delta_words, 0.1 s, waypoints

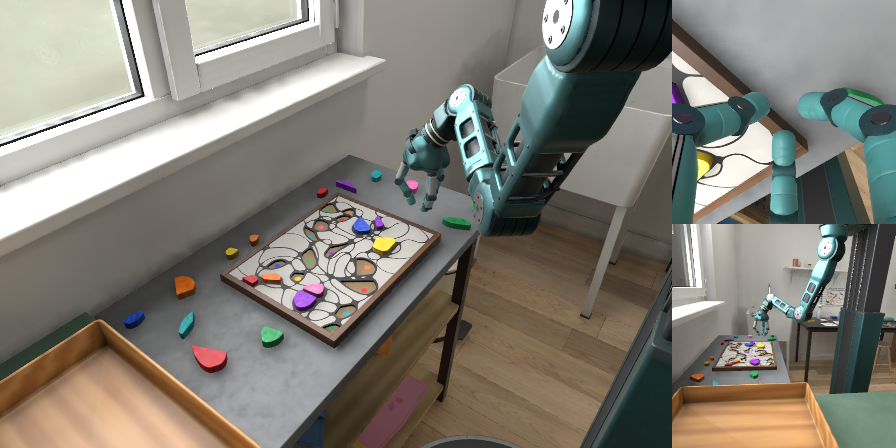R 186 602 931, 0 100 0, 94 0 -34, 24, tips 0 -21 152, 18 10 152, -18 10 152. Base. Camera 1447, 0 58 81, 100 1 0

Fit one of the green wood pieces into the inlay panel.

R right 96 down 2 away 38 cw 1 open 1t500500500i500500500m499500500 B500500499
